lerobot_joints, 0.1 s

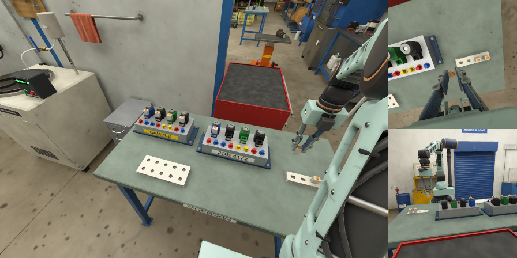R joints -5 19 -24 101 8 61 -21, 480 -116 186, 0 -1 -100, 0 -100 1, 23. Torso joints 400. Base. Head 17 44. Camera -1 159 641, 69 21 -69, 29 -96 0
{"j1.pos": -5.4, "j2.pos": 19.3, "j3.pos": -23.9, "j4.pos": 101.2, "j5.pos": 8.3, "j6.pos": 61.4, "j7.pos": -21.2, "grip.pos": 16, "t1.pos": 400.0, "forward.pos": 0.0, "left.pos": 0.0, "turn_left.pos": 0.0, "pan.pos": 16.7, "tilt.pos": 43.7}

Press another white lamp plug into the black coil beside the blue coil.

{"j1.pos": -10.1, "j2.pos": 19.2, "j3.pos": -22.1, "j4.pos": 99.6, "j5.pos": 7.8, "j6.pos": 63.0, "j7.pos": -14.3, "grip.pos": 9, "t1.pos": 400.1, "forward.pos": 0.1, "left.pos": 0.0, "turn_left.pos": 0.0, "pan.pos": 16.7, "tilt.pos": 43.7}
